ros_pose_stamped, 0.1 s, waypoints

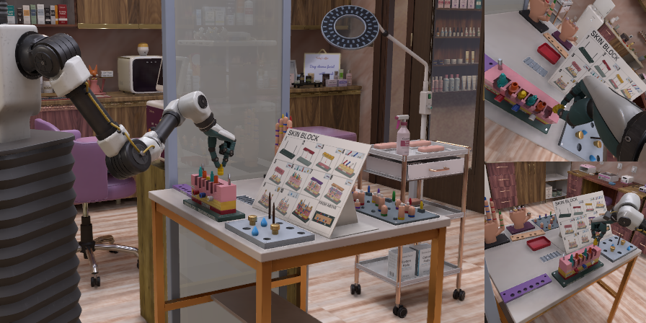R 506 -411 179, 0 0 -100, 85 -53 0, 1, tips 15 35 124, 16 57 125, 7 45 65, -10 42 58, -22 41 52. Base. Camera -1363 -1357 588, 89 41 -19, 42 -91 0
pose: {position: {x: 0.5059, y: -0.4106, z: 0.1785}, orientation: {x: 0.875, y: 0.483, z: 0.000, w: 0.000}}
gripper: {position: 0.0010}
thumb: {thumb_x: 0.0151, thumb_y: 0.0347, thumb_z: 0.1242}
index: {index_x: 0.0159, index_y: 0.0569, index_z: 0.1255}
middle: {middle_x: 0.0068, middle_y: 0.0445, middle_z: 0.0649}
ring: {ring_x: -0.0101, ring_y: 0.0419, ring_z: 0.0576}
little: {little_x: -0.0215, little_y: 0.0410, little_z: 0.0525}
base: {forward: 0.0000, left: 0.0000, turn_left: 0.000}

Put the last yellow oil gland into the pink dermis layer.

pose: {position: {x: 0.5088, y: -0.4063, z: 0.1576}, orientation: {x: 0.875, y: 0.485, z: 0.002, w: -0.002}}
gripper: {position: 0.0000}
thumb: {thumb_x: 0.0158, thumb_y: 0.0422, thumb_z: 0.1220}
index: {index_x: 0.0168, index_y: 0.0500, index_z: 0.1235}
middle: {middle_x: 0.0068, middle_y: 0.0445, middle_z: 0.0648}
ring: {ring_x: -0.0106, ring_y: 0.0414, ring_z: 0.0580}
little: {little_x: -0.0211, little_y: 0.0410, little_z: 0.0525}
base: {forward: 0.0000, left: 0.0001, turn_left: 0.000}
